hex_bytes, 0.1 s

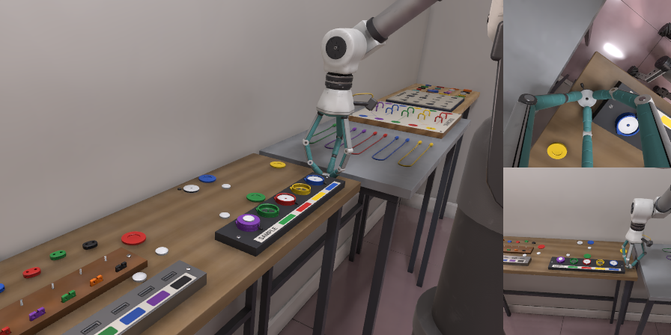R 202 360 945, 0 100 0, -50 0 -87, 21, tips 0 -16 198, 15 8 198, -15 9 198. Base. Camera 374, 2 35 93, 100 -6 0

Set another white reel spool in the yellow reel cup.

80180379F7FF802847F6E8008127F87DF7F37F781B7EB7F9800800800
